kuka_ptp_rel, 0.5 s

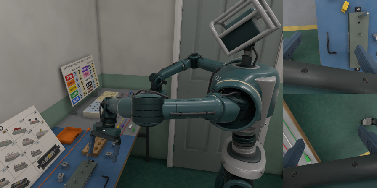R joints 96 31 -109 92 86 -90 -30, 487 -197 171, -1 -31 -95, -100 -1 1, 110. L joints 106 53 -122 94 82 -84 -49, 487 388 183, 0 37 -93, 100 0 1, 110. Torso joints 500. Base. Camera 24 921 711, 44 -83 -36, -88 -47 0

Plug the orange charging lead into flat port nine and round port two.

R: PTP_REL {A1 3.25, A2 -2.56, A3 -2.80, A4 -0.61, A5 1.73, A6 -1.44, A7 2.24}
L: PTP_REL {A1 0.66, A2 0.15, A3 0.20, A4 0.12, A5 0.35, A6 -0.67, A7 -0.32}
SET_torso({t1 -6.1})
